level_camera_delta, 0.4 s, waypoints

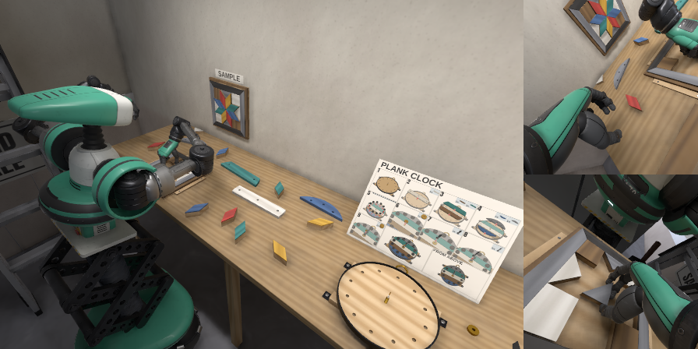R -425 738 1107, 1 100 -4, -67 -2 -75, 27, tips 15 20 124, 24 75 126, 6 50 125, -10 43 56, -22 42 51. L -673 577 1326, 0 100 0, -89 1 -45, 39, tips 15 -20 124, 24 -74 125, 6 -74 125, -10 -40 66, -22 -39 59. Base. Camera 764, 1 57 82, 100 -2 0

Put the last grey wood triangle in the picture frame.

R500500500500500500505t500497500i500503500m500502500r500500500l500500500 L500500500500500500499t500500500i500500500m500501500r500500499l500500500 B500500500
